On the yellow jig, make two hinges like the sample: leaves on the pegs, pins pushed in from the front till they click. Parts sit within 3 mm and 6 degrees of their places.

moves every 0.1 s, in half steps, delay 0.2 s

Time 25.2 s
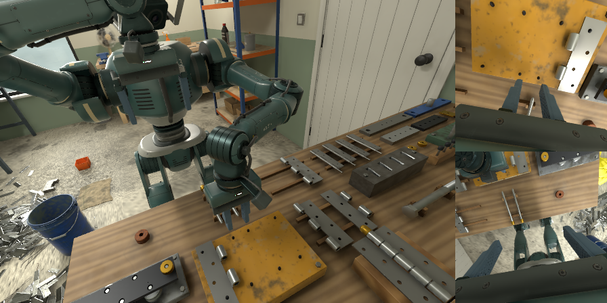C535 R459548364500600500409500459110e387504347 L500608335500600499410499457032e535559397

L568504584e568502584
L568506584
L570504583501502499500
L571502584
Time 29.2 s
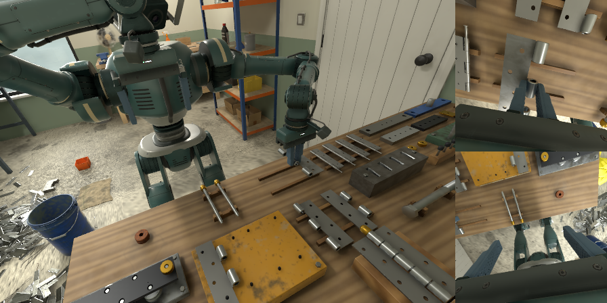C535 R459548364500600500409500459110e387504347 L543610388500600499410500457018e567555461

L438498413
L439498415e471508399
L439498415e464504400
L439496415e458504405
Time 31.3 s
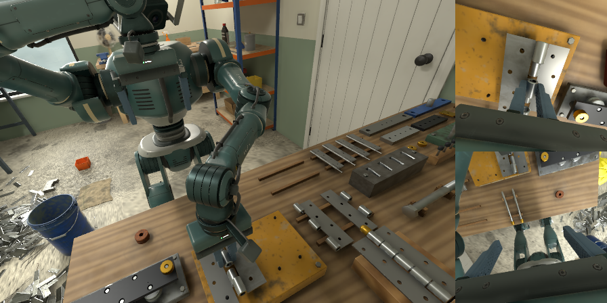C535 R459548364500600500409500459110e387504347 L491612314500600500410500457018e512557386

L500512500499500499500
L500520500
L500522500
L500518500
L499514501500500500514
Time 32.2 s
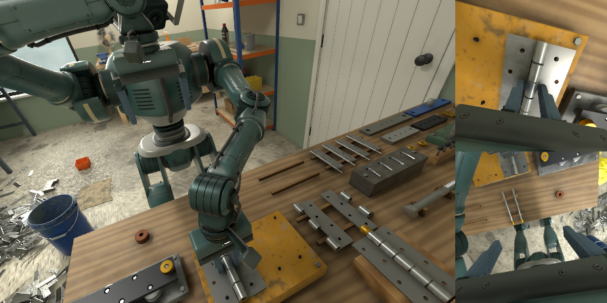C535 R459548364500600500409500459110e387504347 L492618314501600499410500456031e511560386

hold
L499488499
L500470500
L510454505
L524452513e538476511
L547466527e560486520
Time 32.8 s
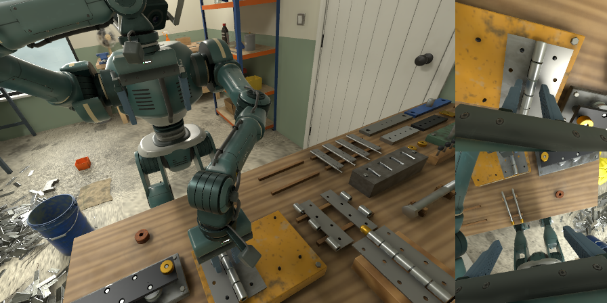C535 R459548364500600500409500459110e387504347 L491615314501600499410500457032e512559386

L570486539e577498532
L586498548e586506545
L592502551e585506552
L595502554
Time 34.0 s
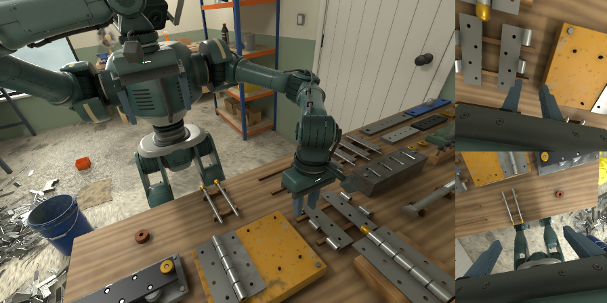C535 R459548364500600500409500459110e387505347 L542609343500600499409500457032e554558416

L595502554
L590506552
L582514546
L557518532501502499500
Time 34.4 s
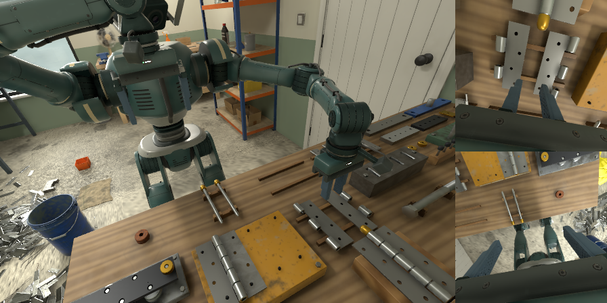C535 R459548364500600500409500459110e387505347 L562609354500600499409500458032e561557429

L532520517
L511514506
Le501492501
hold
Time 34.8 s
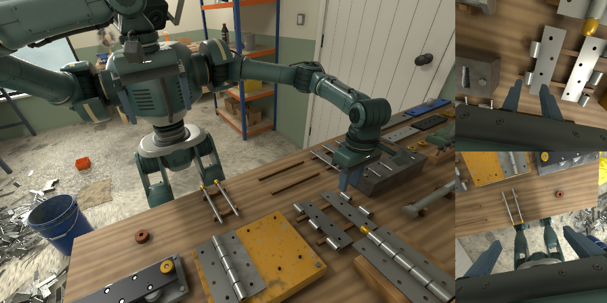C535 R459548364500600500409500459110e387505347 L575613362500600500409500458032e563558435

hold
L500512500500498500500
L501526501
L503538503500496500500
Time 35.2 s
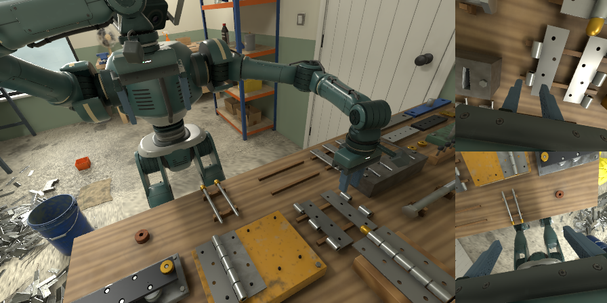C535 R459548364500600500409500459110e387504347 L575613362501600500409500458032e563557435

L503544503
L501536501499498501500
L500524500
L500512500
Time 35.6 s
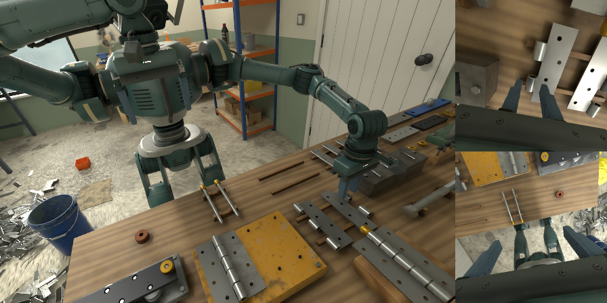C535 R459548364500600500409500459110e387505347 L576621363501600500410501456032e563560436

hold
hold
L500500500500500500468
hold
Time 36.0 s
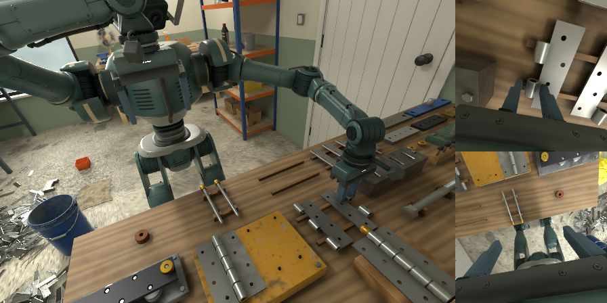C535 R459548364500600500409500459110e387504347 L576624363500600499410500456032e562561436

hold
hold
hold
hold
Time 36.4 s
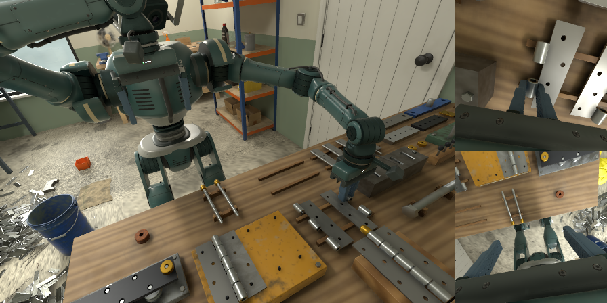C535 R459548364500600500409500459110e387505347 L576624363500600499410500456018e562561436

L499492501
L497478506
L494456508
L488434514500500500500
L477432508
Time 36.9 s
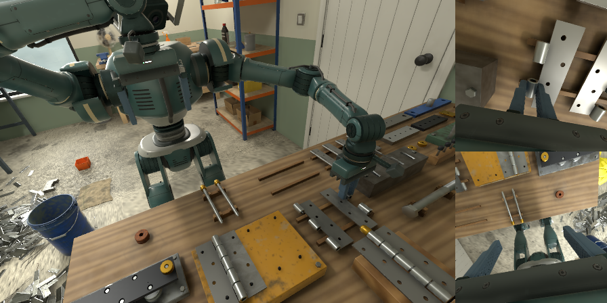C535 R459548364499600500409500459110e387505347 L576621364500600500410500456018e563561436

L461450493
L441474476
L421490459
L407496450e482500448
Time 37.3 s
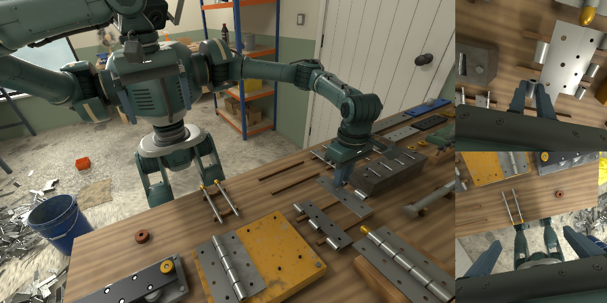C535 R459548364500600500409500459110e387504347 L569610364500600500410500456018e564557438

L403498446e476500440
L401498445e471504437
L403498446e465508434
L404498447e462504437
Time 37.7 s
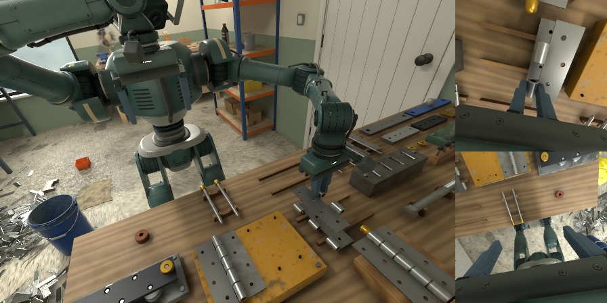C535 R459548364499600500409500459110e387504347 L547609351500600500410500456018e558558424

L403498449e455502432
L405500449e452504438
L411502452e450504440
L432508462e459504456
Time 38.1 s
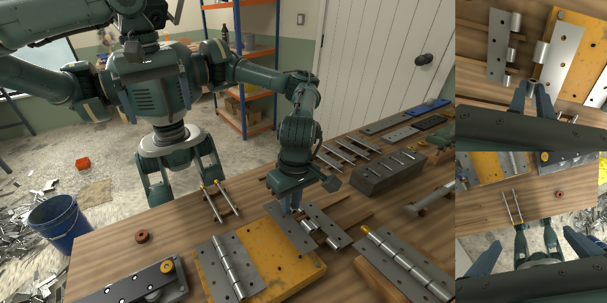C535 R459548364500600500409500459110e387504347 L526609340500600500410500456018e549558410

L463516478
L485516490
L494508497
hold
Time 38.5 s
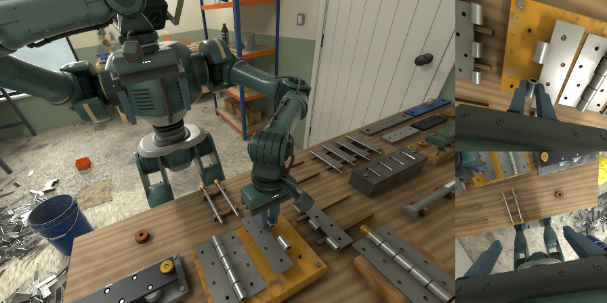C535 R459548364500600500409500459110e387504347 L516612334500600500410500456018e543559404

hold
L500506500
L497514500499502501500
L497520500
L500520500
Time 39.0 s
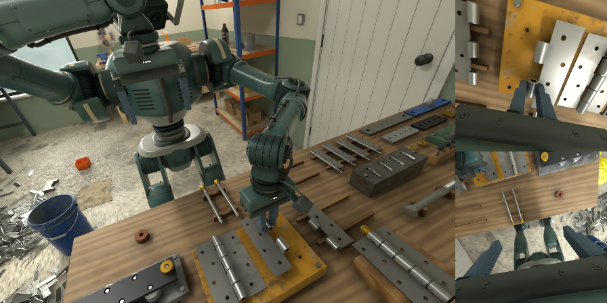C535 R459548364500600500409500459110e387504347 L516613334500600500410500456018e542560403

L500516500499500499500
L500514500499500499514
hold
hold
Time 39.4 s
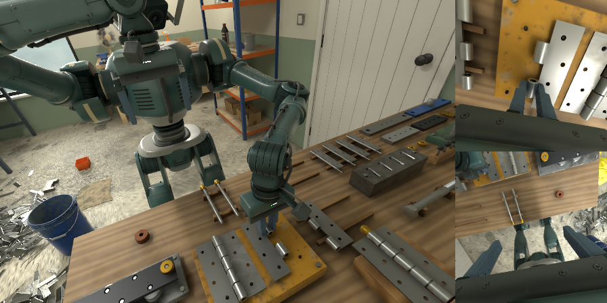C535 R459548364500600500409500459110e387504347 L516617334500600500410500456018e542562404

hold
hold
hold
L500488500
L503474500
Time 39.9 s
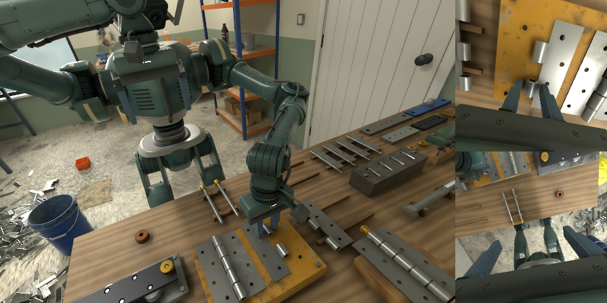C535 R459548364500600500409500459110e387504347 L515618334500600499410499457032e542563404

L510458502
L518452505
L538464508
L559482510
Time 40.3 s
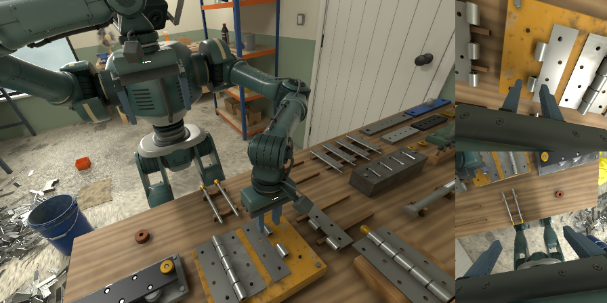C535 R459548364500600500409500459110e387504347 L517610334500600499410499457032e543560404

L580498515501502499500e529488528
L590506517
L591512518
L580518515
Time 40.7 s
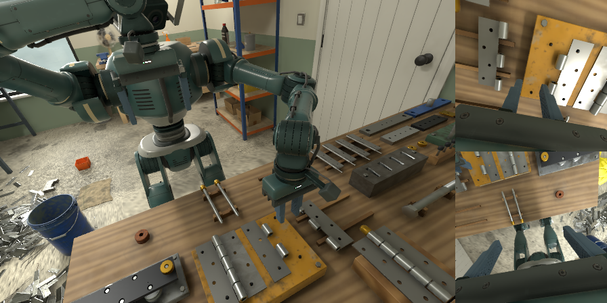C535 R459548364500600500409500459110e387505347 L531608337500600499410500457032e547558408

L558522512
L528522507
L510514502
hold
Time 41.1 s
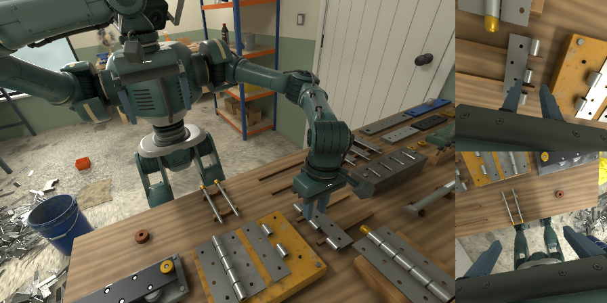C535 R459548364500600500409500459110e387505347 L545612340500600499410500457032e552558414

hold
hold
L500510500
L500524500
L503540500
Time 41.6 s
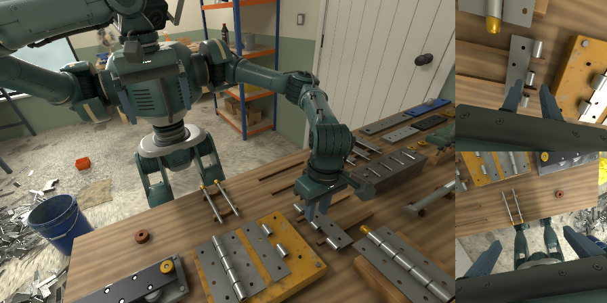C535 R459548364500600500409500459110e387505347 L546614340501600499410500457032e552559414

L503546500501498501500
L501538499
L500526500
L500512500
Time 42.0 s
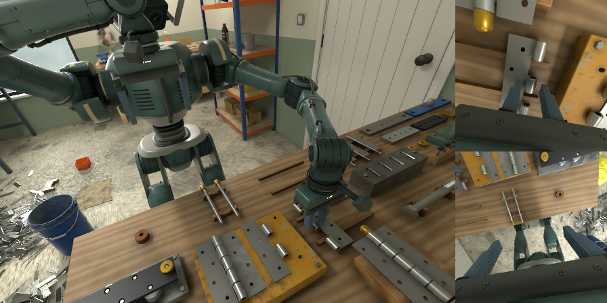C535 R459548364500600500409500459110e387505347 L547623340500600500410500456032e551563414

hold
hold
L500502500500500500468
hold
hold
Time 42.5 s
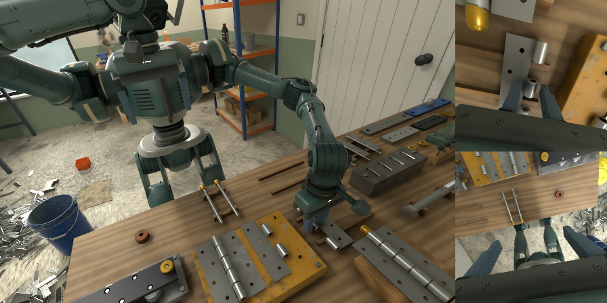C535 R459548364500600500409500459110e387505347 L547624340500600500410500457032e551564414

hold
hold
hold
L499496501
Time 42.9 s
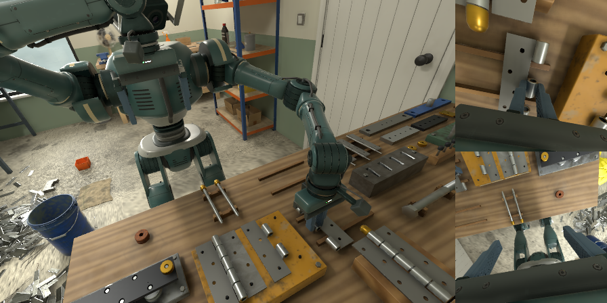C535 R459548364500600500409500459110e387505347 L547624340500600500410500456018e551564414

L498486504
L497464508e511482512
L493438512e517468515
L487432512
L479444504
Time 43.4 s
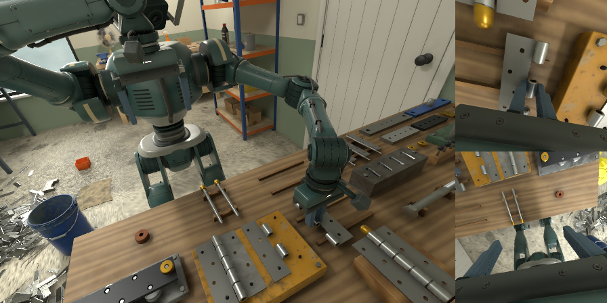C535 R459548364500600500409500459110e387505347 L546619342500600500410500457018e552563415

L465462489
L446480471
L433490458
L427496451
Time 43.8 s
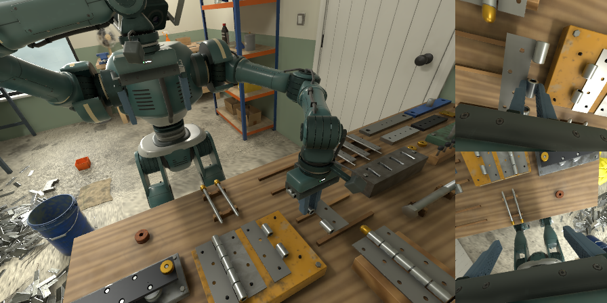C535 R459548364499600500409500459110e387505347 L538609340500600500410500457018e551558413

L425500450
L431506455
L451510469
L472516482
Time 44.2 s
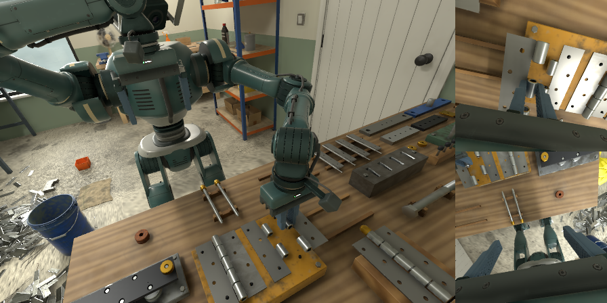C535 R459548364499600500409500459110e387505347 L524609331500600500410500457018e543558404

L490514493500500500500e490500493
L496508498e497496497
hold
hold
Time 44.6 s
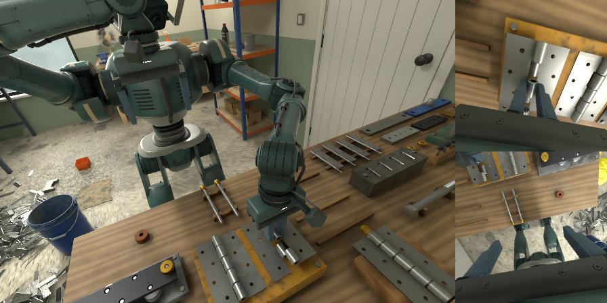C535 R459548364500600500409500459110e387504347 L519612327500600500410500457018e537559399

hold
L501502501501500499500
L499510501500500497500
L499518501
L499522501
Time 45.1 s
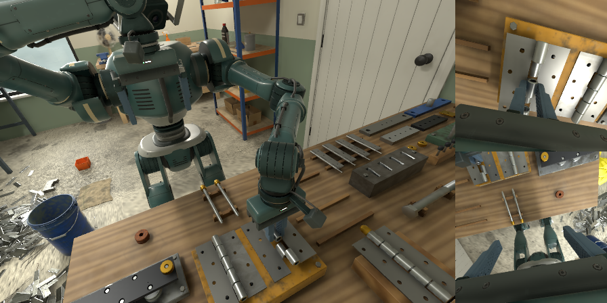C535 R459548364500600500409500459110e387504347 L519613327500600501410501456018e537559399

L500518500
L500516500500500500514
hold
hold
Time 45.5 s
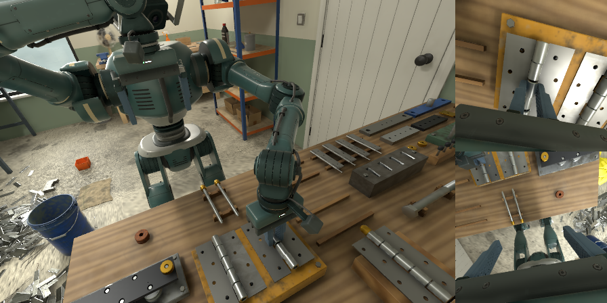C535 R459548364500600500409500459110e387504347 L519617327501600500410501456018e537561399

hold
L500502500
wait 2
R503516503500500500460 L500488500
R508534506499500499460 L501472501
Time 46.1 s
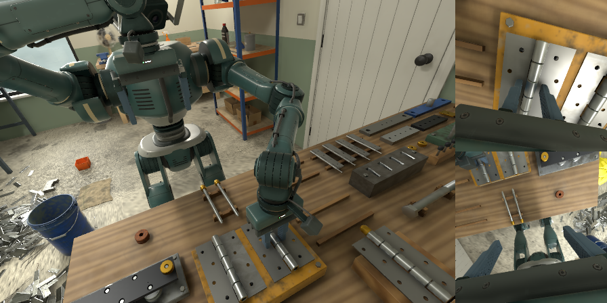C535 R459548364500600500409500459110e387504347 L519618327501600500410501457032e537561399

R515562510496500498460 L503452503
R519586515493500498460 L507440510
R521600516492498497460e527524488 L518450525497500503500
R524604516493498496460e531526490 L527468540494500505500
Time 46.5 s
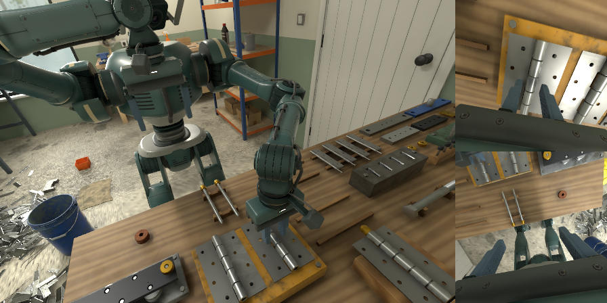C535 R461555365500600499409500459091e389507346 L519612328501600500410501457032e538559399

R525606518493500496461e538530491 L542484559493500510500
R525608518493500496500 L550494574491500511500
R525606518493498496500 L554498581490500512500e570506601
R522606518493498496500 L555496582490500512500e563498608
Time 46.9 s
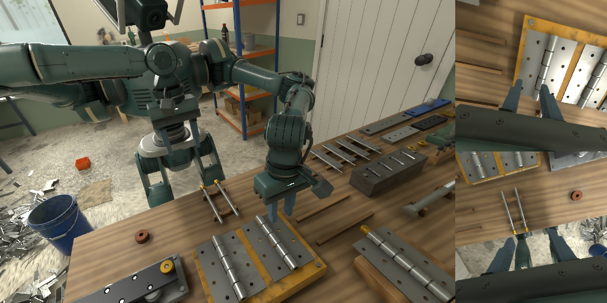C535 R466581370503600493409500459051e399515343 L526604338496600495410494457032e552558414

R517602515494500497500 L554498581490500512500e549504605
R512596510496500498500 L553498579491500511500e540502610
R507574504 L551498578491500511500
R503546503499500499500 L547496571491502511500
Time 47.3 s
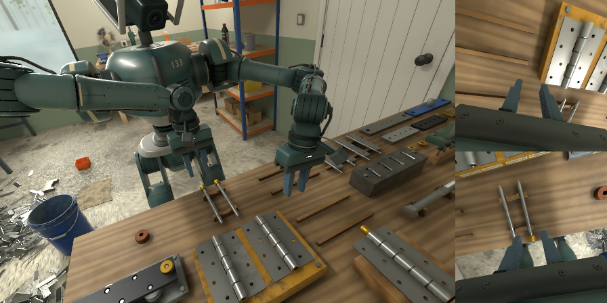C535 R470601373505599489409500458034e407522342 L536604354488599488411484458032e561558431

R500520500499500499500 L534498551494502508500
R500506500 L522498532496500504500
L509500516
hold
